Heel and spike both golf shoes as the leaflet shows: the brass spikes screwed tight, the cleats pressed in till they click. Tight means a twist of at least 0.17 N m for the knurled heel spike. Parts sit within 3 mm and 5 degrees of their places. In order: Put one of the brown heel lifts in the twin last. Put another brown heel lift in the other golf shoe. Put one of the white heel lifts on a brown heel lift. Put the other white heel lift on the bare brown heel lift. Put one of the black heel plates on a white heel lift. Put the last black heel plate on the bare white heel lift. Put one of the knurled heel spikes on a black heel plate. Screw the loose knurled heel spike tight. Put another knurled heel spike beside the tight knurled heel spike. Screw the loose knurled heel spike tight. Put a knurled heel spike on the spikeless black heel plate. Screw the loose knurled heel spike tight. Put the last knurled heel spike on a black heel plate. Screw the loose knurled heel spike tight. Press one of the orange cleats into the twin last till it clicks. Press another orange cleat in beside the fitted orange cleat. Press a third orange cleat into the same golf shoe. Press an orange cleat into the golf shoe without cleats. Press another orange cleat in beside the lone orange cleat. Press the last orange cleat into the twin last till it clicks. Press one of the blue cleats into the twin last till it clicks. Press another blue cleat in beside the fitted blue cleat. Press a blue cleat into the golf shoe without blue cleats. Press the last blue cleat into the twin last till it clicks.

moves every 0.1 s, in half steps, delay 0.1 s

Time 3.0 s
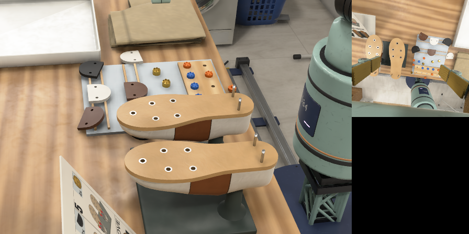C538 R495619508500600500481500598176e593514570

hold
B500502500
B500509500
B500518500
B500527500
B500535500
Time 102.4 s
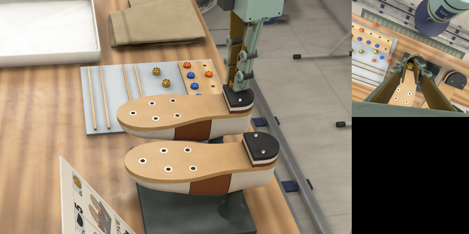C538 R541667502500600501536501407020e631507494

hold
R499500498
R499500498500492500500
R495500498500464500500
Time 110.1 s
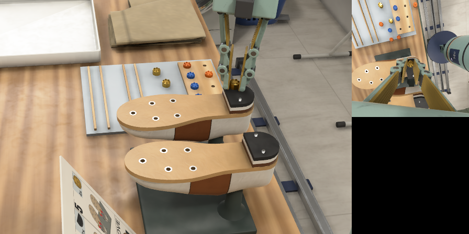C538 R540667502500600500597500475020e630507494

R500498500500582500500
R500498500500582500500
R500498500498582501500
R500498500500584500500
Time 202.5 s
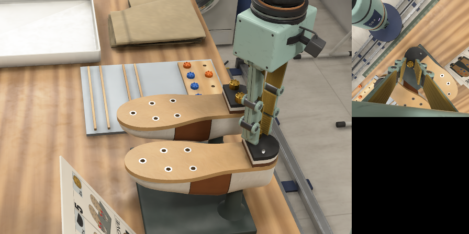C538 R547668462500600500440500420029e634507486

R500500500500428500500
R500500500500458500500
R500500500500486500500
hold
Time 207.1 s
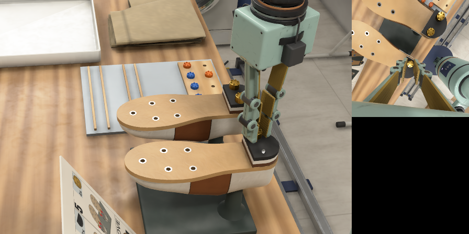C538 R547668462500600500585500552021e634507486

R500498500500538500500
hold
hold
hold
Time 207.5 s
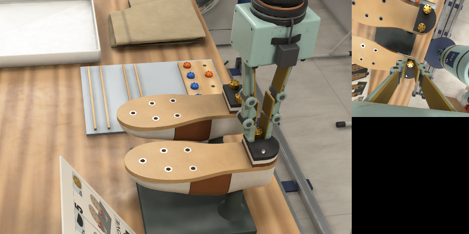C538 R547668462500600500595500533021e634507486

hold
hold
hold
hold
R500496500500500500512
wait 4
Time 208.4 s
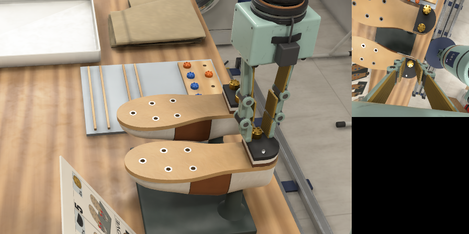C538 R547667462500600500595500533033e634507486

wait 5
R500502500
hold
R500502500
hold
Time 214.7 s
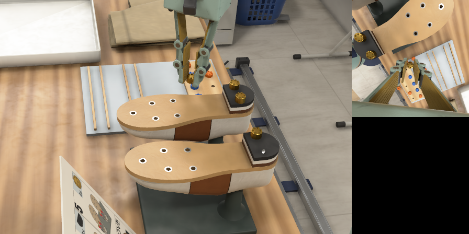C538 R518675515499600502405498532020e607513499

R528464417496416497500
R530474413496414497500
R535480413496416497500
R539482411496416496500
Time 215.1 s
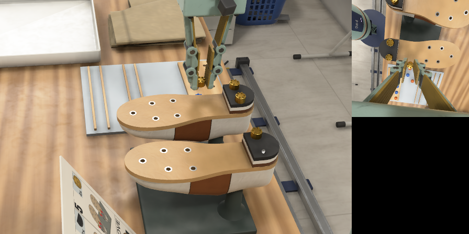C538 R523666498499600502404500471020e617510493

R545482411494416496500
R550482408495416498500
R558482406495416498500
R561482403496416497500
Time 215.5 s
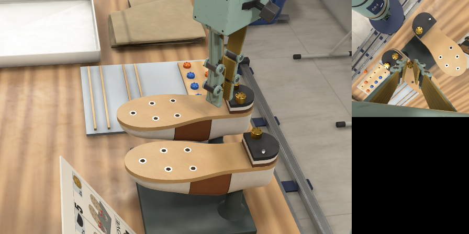C538 R532662480499600502437501422020e627508489

R562488404496424496500
R559496408495434494500
R553506422495448494500
R542516437493462495500
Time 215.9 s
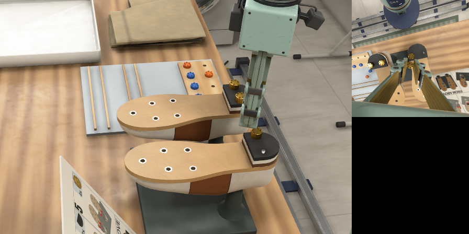C538 R544660461498600503487503401020e637506486

R529524459494476496500
R515524477495488498500
R506516490496494497500
hold
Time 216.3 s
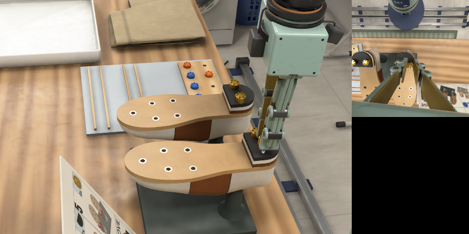C538 R550664451499600501506501400020e638507484

hold
R500500500
R500504500
R500506500
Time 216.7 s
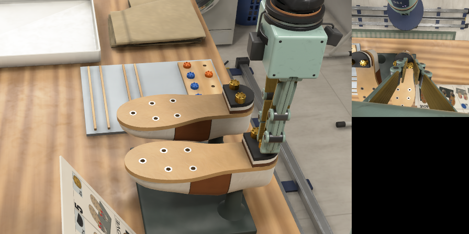C538 R551664451500600500507500400020e637507484

R499508498
R499510498
R500510500
R500510500
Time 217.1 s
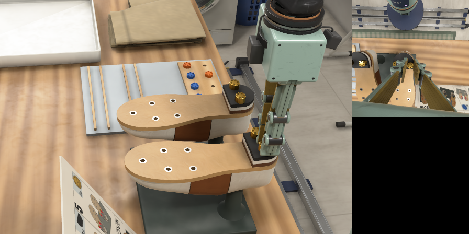C538 R551666451500600500507500400020e636507484

hold
R500500500
hold
hold
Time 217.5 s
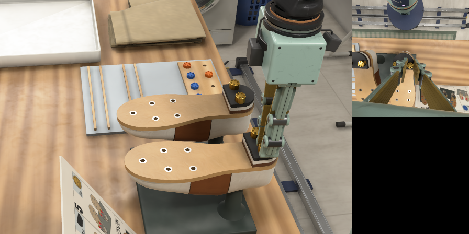C538 R551667451500600500507500400020e635507483

hold
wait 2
R499500498500534500500
R500500496500568500500
R500500496500584500500
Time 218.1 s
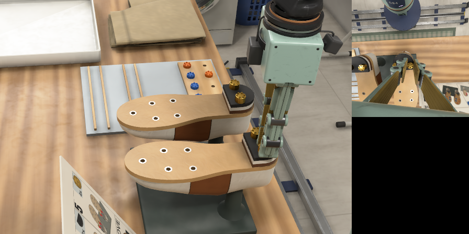C538 R551667451500600500492500400020e635507483

R498500496498582501500
R498500496498582501500
R498500496498582501500
R496500497498582501500
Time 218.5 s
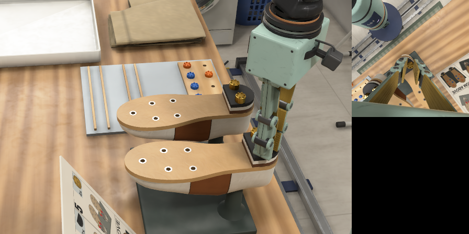C538 R550667450500600500437500423020e635507483

R496500497498582501500
R496500497498584501500
R496500497500586500500
R495500498498586501500
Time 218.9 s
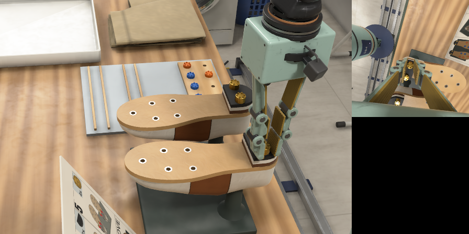C538 R550667449500600500404500472020e634507483

R496500500498586501500
R496500500498586501500
R496500500500586500500
R496500500500586500500
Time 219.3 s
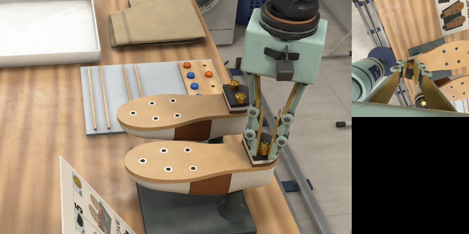C538 R549667449500600500406500534020e634507483

R496500502500586500500
R496500502498586501500
R497500504500586500500
R497500504500586500500
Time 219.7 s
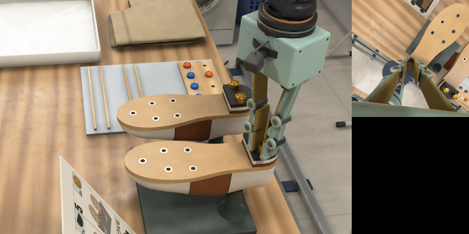C538 R548667450500600500443500582020e633507483

R497500504500586500500
R499500503500586500500
R500500504500588500500
R500500504500586500500
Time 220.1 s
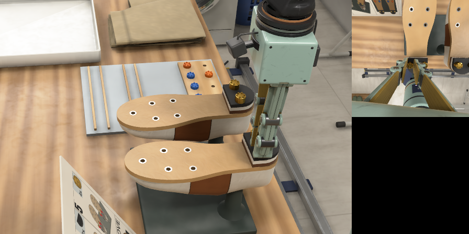C538 R548667451500600500503500600020e633507483

R502500504498586501500
R502500504500586500500
R502500504500586500500
R504500503500586500500
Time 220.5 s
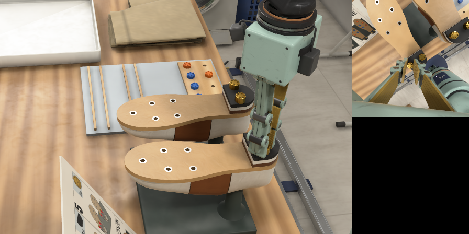C538 R548667452500600500561501579020e634507483

R503500501500586500500
R503500501500586500500
R503500501499584498500
R504500500499584498500
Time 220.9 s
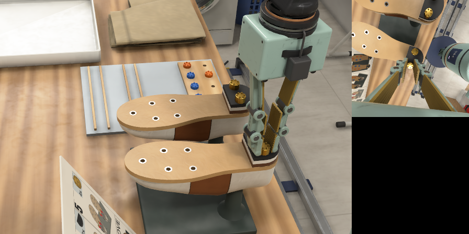C538 R549667452499600500596501529020e634507483

R504500500499584498500
R504500498500582500500
R504500498500582500500
R504500498498584501500
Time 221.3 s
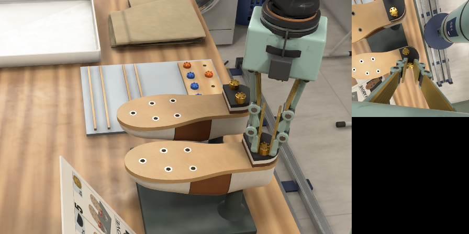C538 R550667452500600500595500470020e635507484

R503500496498584501500
R503500496500578500510
R501500497499550498509
hold
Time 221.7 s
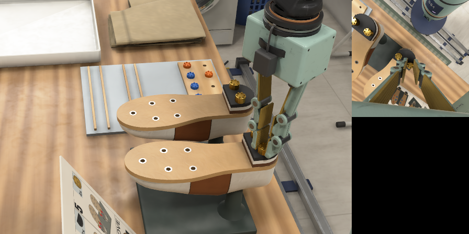C538 R550667452500600501563501423020e635507484

hold
R500500500500494500500
R496500497500466500500
R493500495500434500500
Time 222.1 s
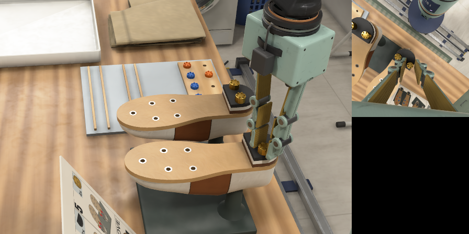C538 R550667452500600500564500423029e635507484

R493500495500416500500
R496500497500414500500
R500500500500416500500
R500500500500418500500
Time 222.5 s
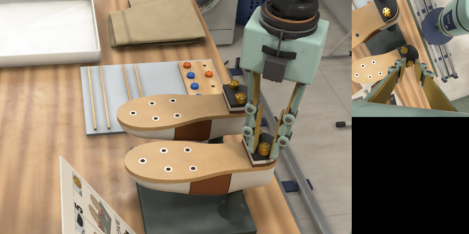C538 R549667451500600500596500471029e634507483

R500500500500418500500
R500500500500416500500
R500500500500416500500
R500500500500418500500
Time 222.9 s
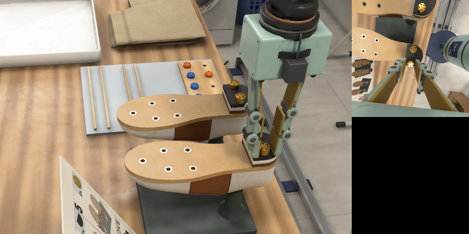C538 R549667451500600500595500531029e634507483

R500500500500418500500
R500500500500416500500
R500500500500416500500
R500500500500418500500
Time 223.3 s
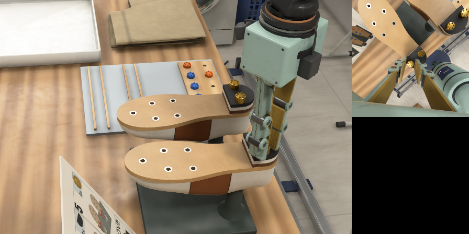C538 R549667451500600500561500580029e634507483

R500500500500418500500
R500500500500418500500
R500500500500416500500
R500500500500416500500
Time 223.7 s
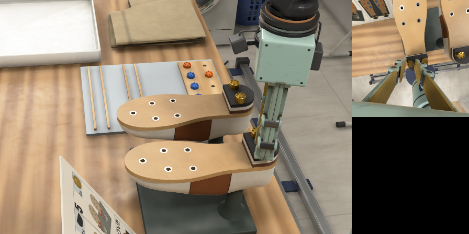C538 R549667451500600500505500600029e634507483

R500500500500416500500
R500500500500418500500
R500500500501418502500
R500500500501418502500
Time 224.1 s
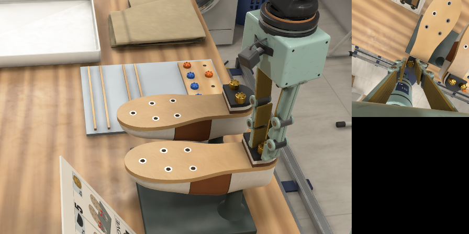C538 R549667451500600500447500585029e634507483

R500500500500416500500
R500500500500416500500
R500500500500418500500
R500500500500418500500
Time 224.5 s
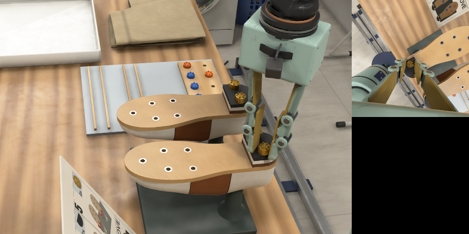C538 R549667451500600500408500540029e634507483

R498500501500418500500
R500500500500416500500
R502500499500416500500
R500500500500416500500
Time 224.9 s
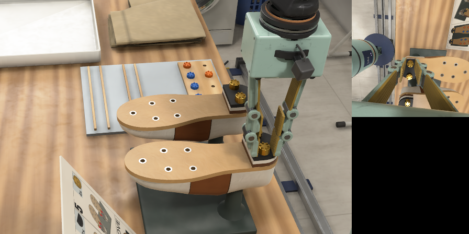C538 R549667451500600500402500481029e634507483

R500500500500418500500
R500500500501418502500
R500500500501416502500
R501500502500416500500
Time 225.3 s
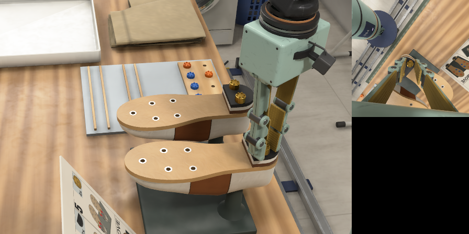C538 R549667451500600500430500429029e634507483

R500500500500418500500
R500500500500420500481
R500498500500442500500
R498500501500472500500
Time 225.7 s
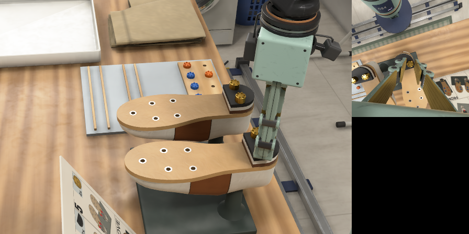C538 R549667451500600500481500402023e634507483

hold
hold
hold
R499500498500536500500
R499500498500568500500
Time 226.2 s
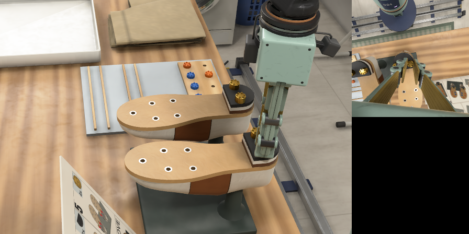C538 R549667451500600500488500401020e634507483

R500500500500584500500
R500500500500584500500
R500500500500584500500
R500500500500584500500
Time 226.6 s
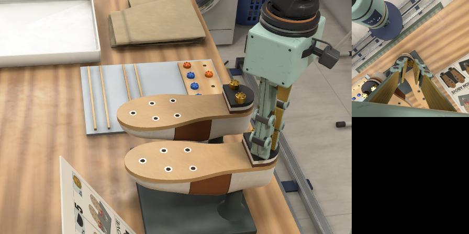C538 R549667451500600500439500421020e634507483

R500500500500584500500
R500500500500584500500
R500500500500584500500
R500500500500582500500
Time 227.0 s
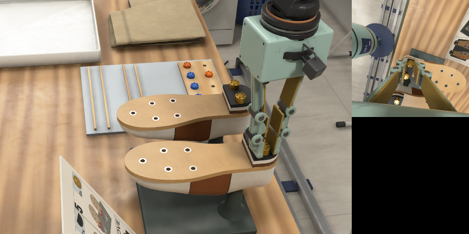C538 R549667451500600500404500471020e634507483

R500500500500582500500
R500500500500582500500
R500500500500582500500
R500500500500584500500
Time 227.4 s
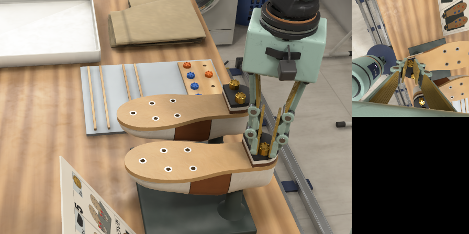C538 R549667451500600500404500530020e634507483

R500500500500584500500
R500500500500582500500
R500500500498584501500
R500500500498582501500
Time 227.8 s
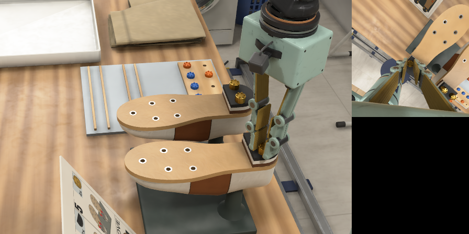C538 R549667451500600500438500579020e634507483

R500500500500584500500
R500500500499584498500
R500500500499582498500
R500500500500582500500
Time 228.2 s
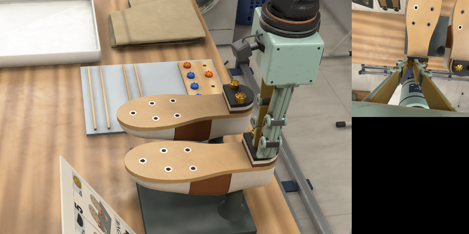C538 R549667451500600500494500600020e634507483

R500500500500584500500
R500500500500584500500
R500500500500584500500
R500502500500582500500
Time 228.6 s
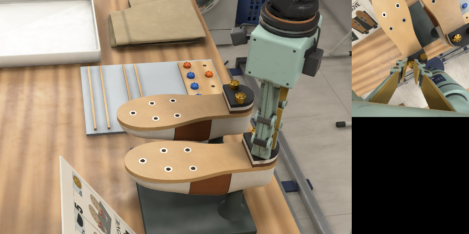C538 R549667451500600500552500585020e634507483

R500502500500582500500
R500502500498584501500
R500502500498584501500
R499502498500582500500
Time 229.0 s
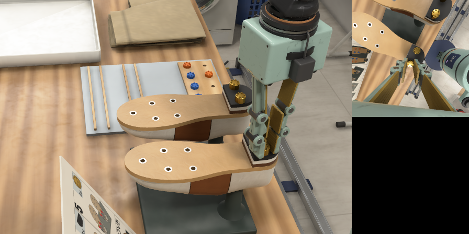C538 R549667451500600500591500541020e634507483

R499502498500582500500
R499502498500584500500
R500502500498584501500
R499502498498582501500
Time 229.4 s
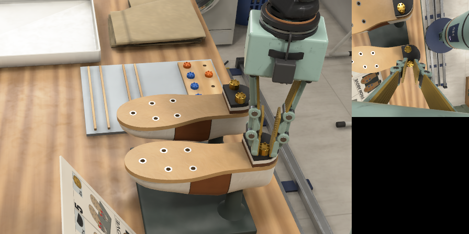C538 R549667451500600500598500482020e634507483

R499502498500582500500
R499502498500582500510
R499502498500562500509
R499502498498530501500
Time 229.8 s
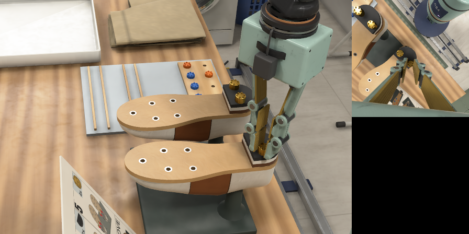C538 R549667451500600501571500429020e634507483

hold
hold
R500498500500478500500
R500498500500446500500
